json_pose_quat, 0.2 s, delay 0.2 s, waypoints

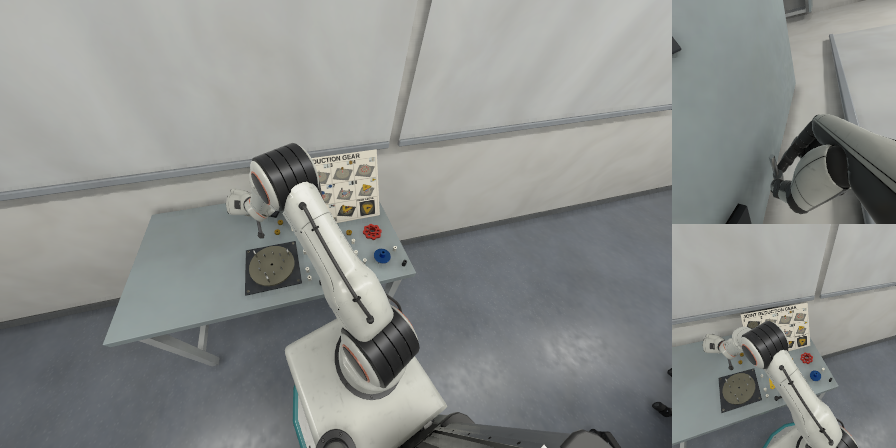R 836 136 54, 65 -34 -68, 49 87 4, 3, tips 21 49 176, 23 82 178, 10 64 89, -15 61 80, -31 59 72. Camera 11 122 804, 56 -30 -77, -47 -88 0
{"arm": {"position": [0.836, 0.136, 0.054], "rotation": [0.392, 0.242, 0.883, -0.086], "gripper": 0.003, "thumb": [0.021, 0.049, 0.176], "index": [0.023, 0.082, 0.178], "middle": [0.010, 0.064, 0.089], "ring": [-0.015, 0.061, 0.080], "little": [-0.031, 0.059, 0.072]}}

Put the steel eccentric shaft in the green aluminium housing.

{"arm": {"position": [0.818, 0.135, 0.071], "rotation": [0.305, 0.221, 0.925, -0.054], "gripper": 0.000, "thumb": [0.023, 0.066, 0.170], "index": [0.026, 0.066, 0.172], "ring": [-0.015, 0.062, 0.079], "little": [-0.030, 0.059, 0.072]}}
